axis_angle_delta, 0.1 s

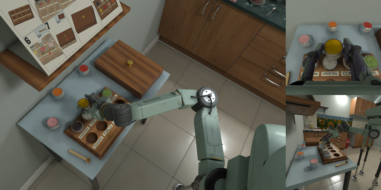R 813 -180 891, 77 -21 -60, -26 -97 1, 51. Base. Camera 535 190 1775, 5 -50 -86, -94 -32 13

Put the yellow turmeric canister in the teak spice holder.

position: -3.1 4.1 -0.1; rotation: 0.00 0.00 1.00 1.5; gripper: 4.2
base: 0.0 0.0 0.0
